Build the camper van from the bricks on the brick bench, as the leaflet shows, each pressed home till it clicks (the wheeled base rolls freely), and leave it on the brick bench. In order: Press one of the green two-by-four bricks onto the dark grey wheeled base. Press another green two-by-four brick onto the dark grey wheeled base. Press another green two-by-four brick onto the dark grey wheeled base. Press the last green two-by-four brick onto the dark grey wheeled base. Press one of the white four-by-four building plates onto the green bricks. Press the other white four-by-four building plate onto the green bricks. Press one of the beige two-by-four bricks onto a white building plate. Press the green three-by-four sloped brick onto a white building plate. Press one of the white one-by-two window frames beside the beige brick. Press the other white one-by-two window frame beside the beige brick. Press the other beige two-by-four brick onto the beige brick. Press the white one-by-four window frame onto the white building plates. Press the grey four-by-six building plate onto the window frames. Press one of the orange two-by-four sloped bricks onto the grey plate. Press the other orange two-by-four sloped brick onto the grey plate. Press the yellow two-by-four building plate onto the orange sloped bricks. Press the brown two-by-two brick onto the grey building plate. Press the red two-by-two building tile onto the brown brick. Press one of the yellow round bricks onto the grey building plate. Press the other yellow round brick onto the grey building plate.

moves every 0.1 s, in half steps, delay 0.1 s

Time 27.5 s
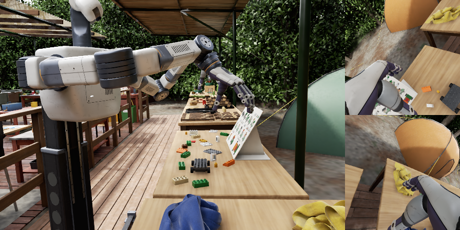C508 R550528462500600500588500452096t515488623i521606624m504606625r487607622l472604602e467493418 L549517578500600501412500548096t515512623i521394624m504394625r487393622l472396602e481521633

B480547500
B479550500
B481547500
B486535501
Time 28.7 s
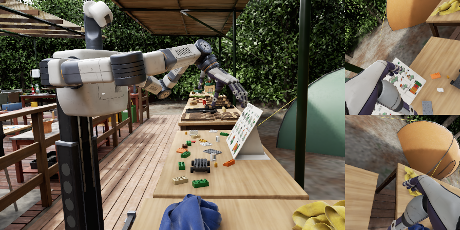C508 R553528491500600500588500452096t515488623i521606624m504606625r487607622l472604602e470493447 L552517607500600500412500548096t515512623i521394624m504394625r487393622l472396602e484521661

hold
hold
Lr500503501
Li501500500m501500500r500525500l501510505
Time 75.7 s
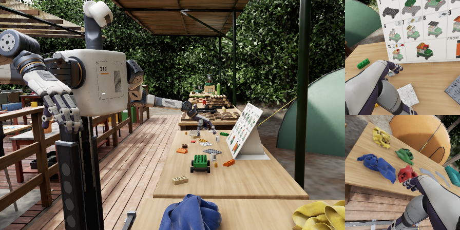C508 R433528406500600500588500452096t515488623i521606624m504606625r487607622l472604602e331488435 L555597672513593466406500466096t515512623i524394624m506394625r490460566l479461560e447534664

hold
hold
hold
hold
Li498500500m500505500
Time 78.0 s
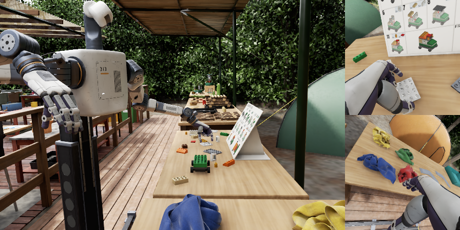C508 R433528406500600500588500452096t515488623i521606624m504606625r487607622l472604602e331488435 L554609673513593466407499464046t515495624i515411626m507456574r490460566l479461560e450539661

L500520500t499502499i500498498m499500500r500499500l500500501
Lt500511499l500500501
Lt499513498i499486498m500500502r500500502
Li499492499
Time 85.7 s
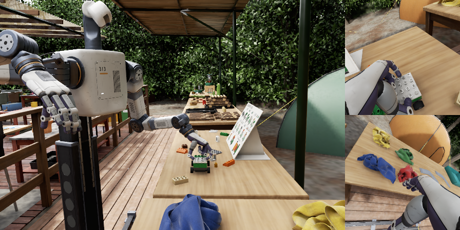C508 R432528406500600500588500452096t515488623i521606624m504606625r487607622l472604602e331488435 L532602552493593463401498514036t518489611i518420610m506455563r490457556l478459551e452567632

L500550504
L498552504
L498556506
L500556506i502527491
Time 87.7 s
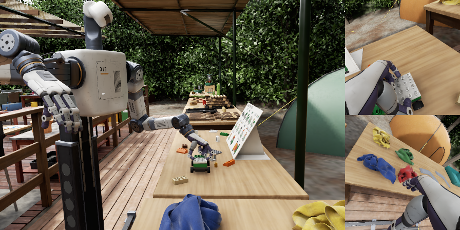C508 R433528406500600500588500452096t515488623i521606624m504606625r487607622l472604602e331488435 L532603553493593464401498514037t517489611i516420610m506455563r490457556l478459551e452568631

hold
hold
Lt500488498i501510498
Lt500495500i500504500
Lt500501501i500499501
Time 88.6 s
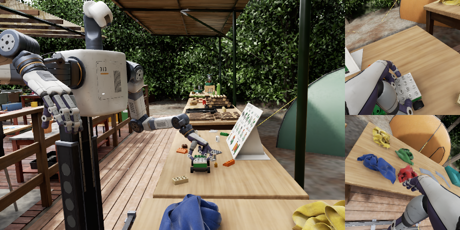C508 R433528406500600500588500452096t515488623i521606624m504606625r487607622l472604602e331488435 L532602553493593464401498513041t517492615i515416615m506455563r490457556l478459551e452568631

Lt500499504i500497505m500500506r500501505l501501504
Lt500498500i500501500m500500506r500501503l501501503
L500498500m500501505r500500502l501502503
L498496500t499501499m500501504r500500502l501502503
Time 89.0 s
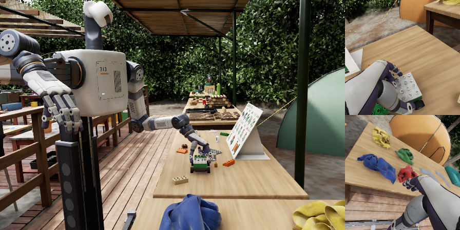C508 R433528406500600500588500452096t515488623i521606624m504606625r487607622l472604602e331488435 L532603553493593464401498513047t516495624i515411625m506455570r490459561l478460555e452568631

L498492500r500500502
L498488500m500500501r500500502
L500486500r500500502l500499501
L498484500r500500502
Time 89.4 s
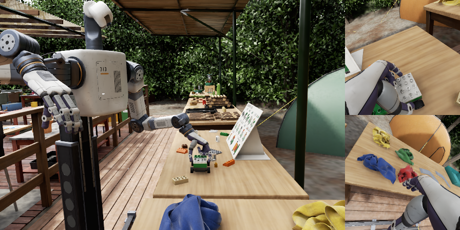C508 R433528406500600500588500452096t515488623i521606624m504606625r487607622l472604602e331488435 L532601553493593464401498513047t515496623i515411624m506456574r490460564l479462558e452567632

Ll500499501
hold
L500500500l500500501
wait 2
L500500498502500506500t500496496i500507490
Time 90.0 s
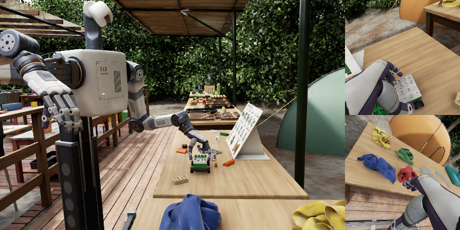C508 R433528406500600500588500452096t515488623i521606624m504606625r487607622l472604602e331488435 L532599553493593464401498513047t515496623i515411624m506456574r490460566l479461559e452567632

L500500498504500508500t501490488i501511483
Lt501489484i501510485
L500500500502500504500t501490487i500502492
Lt500497494i500503498
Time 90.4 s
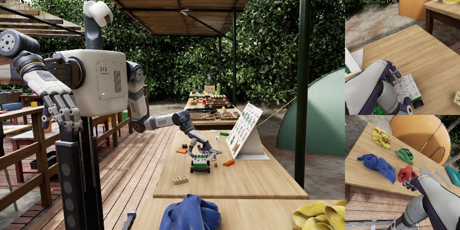C508 R433528406500600500588500452096t515488623i521606624m504606625r487607622l472604602e331488435 L531599553490593466401494513030t516485610i516423608m506456574r490460566l479461559e454568631

L498502500t500497498
L500510500i501506499
L500520500i500501500
L500524500
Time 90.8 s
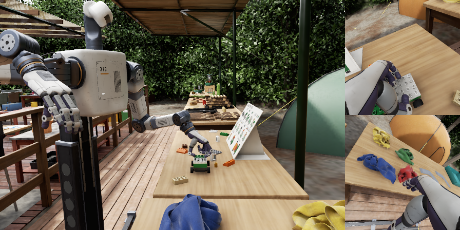C508 R433528406500600500588500452096t515488623i521606624m504606625r487607622l472604602e331488435 L531600553489593466401493513025t516481606i517427607m506456574r490460566l479461559e454568631

L500524500
L498528502500500500500
L498536502i499497502
L496542502i499496504
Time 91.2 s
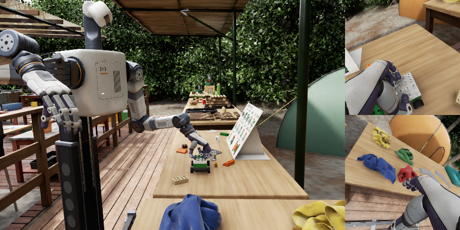C508 R432528406500600500588500452096t515488623i521606624m504606625r487607622l472604602e331488435 L532602552491593465401495514024t517481606i517428604m506456574r490460566l479461559e453568631

L496548502i498495505
L498548504i498495505
Lt497501501i497495505
Lt497502501i497494506
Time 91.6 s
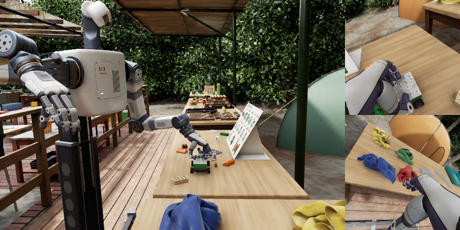C508 R431528406501600500588500452096t515488623i521606624m504606625r487607622l472604602e331488435 L532603552491593464401496514023t518480606i518427605m506456574r490460566l479461559e453568631

Lt496502501i496493506
L498548504i496493507
L498538504t496502502i496492507
L498514504i496491507
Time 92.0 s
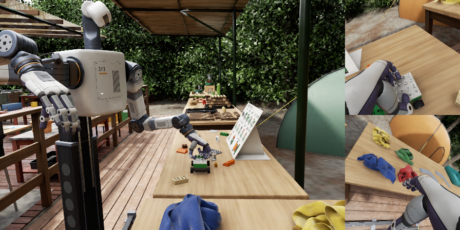C508 R431528406500600500588500452096t515488623i521606624m504606625r487607622l472604602e331488435 L532602552492593464401497514023t517481606i517428605m506456574r490460566l479461559e453568631

L496500504t496502502i496490507
L498500502i496489506
L500498500t501500499
L500488500t502499499
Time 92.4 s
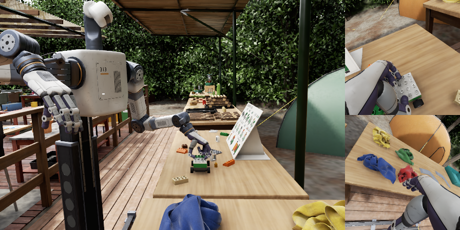C508 R433528406500600500588500452096t515488623i521606624m504606625r487607622l472604602e331489435 L531601553490593465401494513026t514483608i516426609m506456574r490460566l479461559e453568631

L502478500i497492502
L502470500i498497500
L500474500i501506496
L498484500i502508496
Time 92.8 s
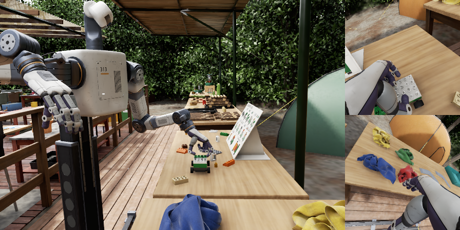C508 R433528406500600500588500452096t515488623i521606624m504606625r487607622l472604602e331489435 L531597553489593466401493513030t516482607i515417612m506456574r490460566l479461559e455568631

hold
hold
Li500501499
hold
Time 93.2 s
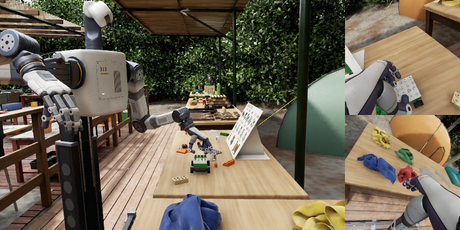C508 R433528406500600500588500452096t515488623i521606624m504606625r487607622l472604602e331488435 L531596553489593466401493513026t516482607i516425608m506456574r490460566l479461559e455567631

L500500500
B499502500
Lt501500500 B496509500
B491521500
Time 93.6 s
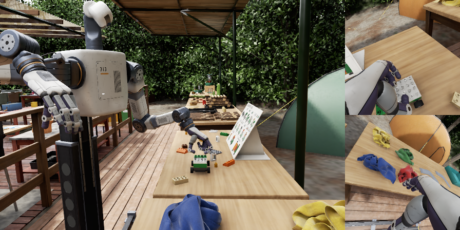C508 R433528406500600500588500452096t515488623i521606624m504606625r487607622l472604602e331488435 L531596553489593466401493513026t516481607i516425607m506456574r490460566l479461559e455567632

B486533499
B481544499
B478552499
B476558499
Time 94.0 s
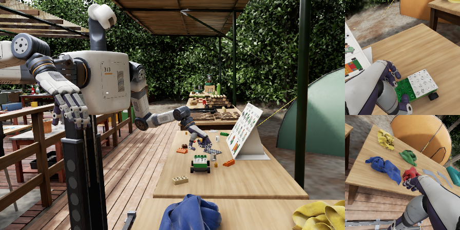C508 R434528421500600500588500452096t515488623i521606624m504606625r487607622l472604602e332488448 L533596568489593466401493514025t517481607i516425607m506456574r490460566l479461559e457567644

B474561499
B473563499
B473562499
B475558499
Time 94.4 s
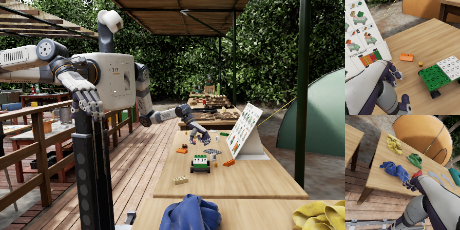C508 R436528449500600500588500452096t515488623i521606624m504606625r487607622l472604602e334488475 L535596595489593466401493514025t517481607i516425607m506456574r490460566l479461559e460567671

B478552500
B482543500
B486533500
B491521499
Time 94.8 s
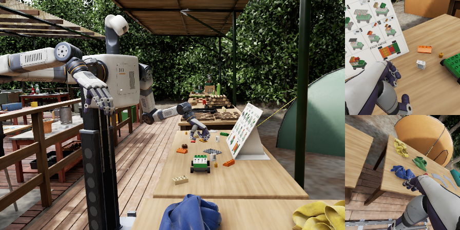C508 R438527472500600500588500452096t515488623i521606624m504606625r487607622l472604602e336488499 L538596618489593465401493514025t517481607i516425607m506456574r490460566l479461559e462567695

B496510499
hold
hold
hold
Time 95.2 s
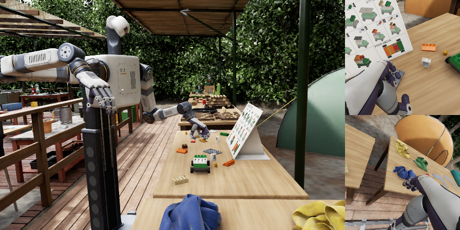C508 R438528475500600500587500452096t515488623i521606624m504606625r487607622l472604602e337488506 L538596622489593466401493514025t517481607i516425607m506456574r490460566l479461559e463567701

hold
hold
hold
hold
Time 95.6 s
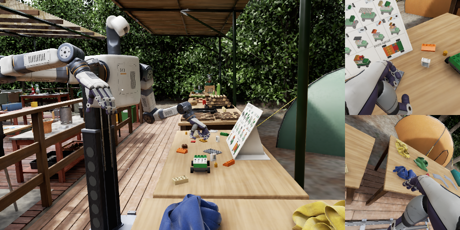C508 R438527475500600500588500452096t515488623i521606624m504606625r487607622l472604602e337488505 L538596621489593466401493514025t517481607i516425607m506456574r490460566l479461559e463567700

hold
L506500520500494500500t499507506i499490509
L513500546500488500500t499513514i499480518
L521500580500480498500t498522516i499481516
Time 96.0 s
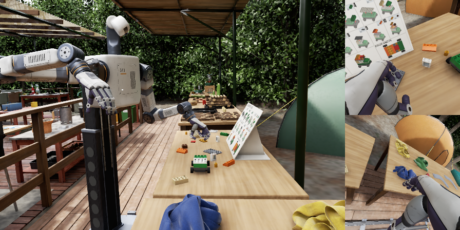C508 R438528475500600500588500452096t515488623i521606624m504606625r487607622l472604602e337488505 L539596623489593465401493512032t516485610i515419613m506456574r490460566l479461559e463567701

L529502604500474498500t500518511
L534502624500468498500t502512504i500495501
L538502631500464498500t500504501
L538502633500464498500
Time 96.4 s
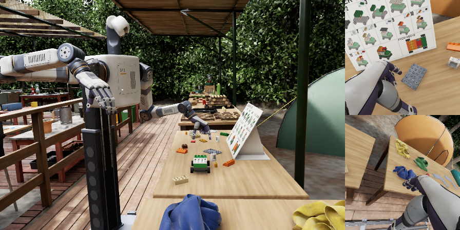C508 R438528475500600500588500452096t515488623i521606624m504606625r487607622l472604602e337488505 L545596644497593464400494494061t517505624i515402625m506456574r490460566l479461559e456563708

L540502635502464498500
L540502637502462498500
L538502635502462498500
L538502635500464498500e492488512
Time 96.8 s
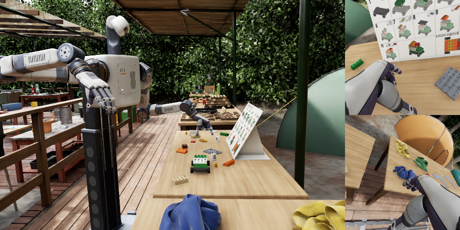C508 R438528475500600500588500452096t515488623i521606624m504606625r487607622l472604602e337488505 L553596670507593465405495470062t515506625i515401625m506456574r490460566l479461559e450559712

L538502633502464498500e500488514
L540500635502464498500
L540502633502462498500
L540502633502464498500
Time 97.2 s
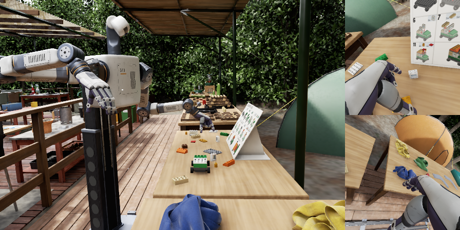C508 R438528475500600500588500452096t515488623i521606624m504606625r487607622l472604602e337488505 L560596696516593467414496448062t515506625i515401625m506456574r490460566l479461559e449557715

L540502635502462500500
L538500633502464500500
L538502633502464498500e542494507
L540502633504464498500e548490509
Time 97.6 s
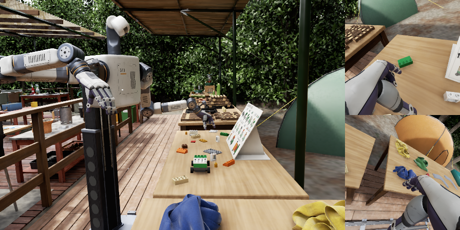C508 R438528475500600500588500452096t515488623i521606624m504606625r487607622l472604602e337488505 L568596722524593473429497429062t515506625i515401625m506456574r490460566l479461559e454557715

L540500631504464498500e558488509
L542500631504462500500e566486507
L540502631502462500500e572482507
L540502625502464500500e576476507
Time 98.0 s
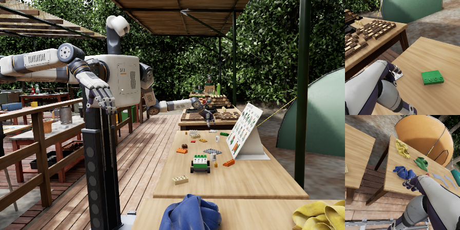C508 R438528475500600500588500452096t515488623i521606624m504606625r487607622l472604602e337488505 L575597748530593480449498414062t515506625i515401625m506456574r490460566l479461559e465555717

L534502614504470498500e572472505
L527500588504476498500e562474503
L519500560504484500500
L510500530502490500500
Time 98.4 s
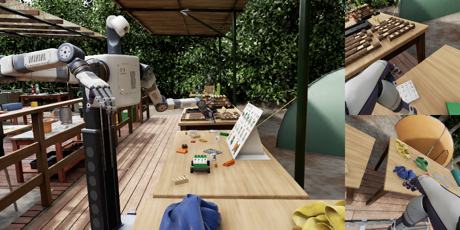C508 R438528475500600500588500452096t515488623i521606624m504606625r487607622l472604602e337488505 L581597769534593487466499406062t515506625i515401625m506456574r490460566l479461559e478549719

hold
hold
hold
hold
L500510498t500495500i500505500
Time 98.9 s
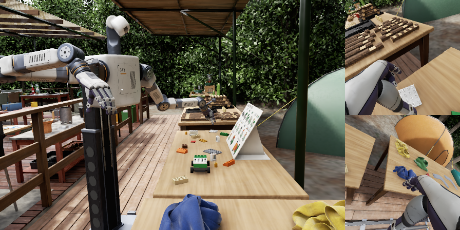C508 R438528475500600500588500452096t515488623i521606624m504606625r487607622l472604602e337488505 L582597771534593489468500405062t515506625i515401625m506456574r490460566l479461559e482548719

L498524496500502500500t500490499
L496542494i500505500
L496552494500504500500t500496500i500504500
L496558496t500499499i500505499
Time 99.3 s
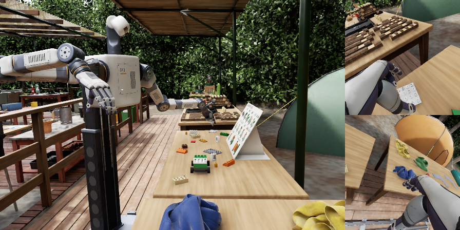C508 R438528475500600500588500452096t515488623i521606624m504606625r487607622l472604602e337488505 L582601771534593488468500405051t515497624i515406625m506456574r490460566l479461559e482549718

L498554498t500490500i500509501m500500499l500499499
L500546500t500499499i500502499m500500501l500499500
L500532500t498501500
L500516500m500500501l500500501
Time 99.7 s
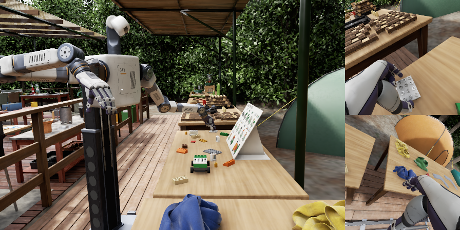C508 R438528475500600500588500452096t515488623i521606624m504606625r487607622l472604602e337488505 L581611770534593488466500406041t515491624i515413626m506456574r490460566l478461559e484551715

Lt499502500
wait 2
Lt499501499
Lt499502499
L500504500t500498495i500504492
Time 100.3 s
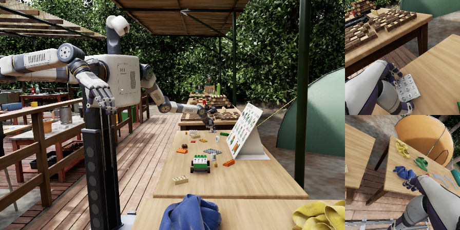C508 R438528475500600500588500452096t515488623i521606624m504606625r487607622l472604602e337488505 L581613770534593488466500406046t514495623i515411624m506456575r490460566l478461560e485551714

L500510500t500496493
L500514500t501495493i500504492
L500512500t501494491i500504492
L500510500t501494492i501505493
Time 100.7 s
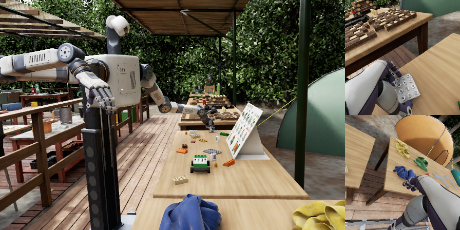C508 R438528475500600500588500452096t515488623i521606624m504606625r487607622l472604602e337488505 L581614770534593488466500406041t515492617i515416616m506456575r490460566l478461560e485551714

Lt500495495i500501500
Lt499496502i500503503m500500499l501500499
L500498500t499496503i500505503m500500497r500500498l501500497
L500494500t500494499i501508498r500500497
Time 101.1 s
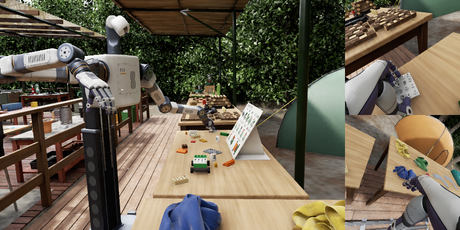C508 R438528475500600500588500452096t515488623i521606624m504606625r487607622l472604602e337488505 L581615770534593488466500406035t516487611i515418613m506456574r490460566l478461560e485551714

L500488500t500493497i501508497m500500497
L500474500t500492497i501508497m500500497r500500497l500500498
L500458500t500490498i501508498m500500497r500500497l500500498
L500448500i501510498m500500497l500500498
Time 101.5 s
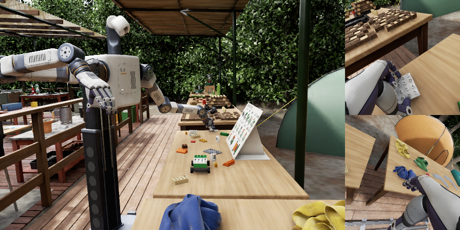C508 R439528475500600500588500452096t515488623i521606624m504606625r487607622l472604602e337488505 L581613770534593488466500406035t516488611i515419613m506456571r491460563l479461557e484551714

L500448500t500489498m500500497r500500497l500499498
L500458500i501511497m500500497l500499498
L502468500
L500480502m500500497r499499498l500499498
